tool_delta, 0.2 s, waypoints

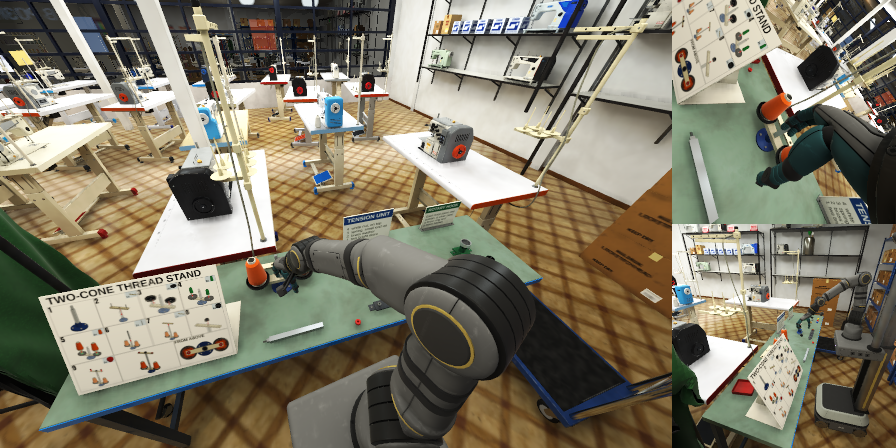R -140 537 385, 1 100 1, -72 0 70, 66, tips 12 0 105, 18 79 105, 3 78 105. Base. Camera 775, 0 64 77, 100 0 0

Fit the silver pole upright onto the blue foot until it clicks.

R515472550504485522487t500507500i500492500m500492500 B499501500
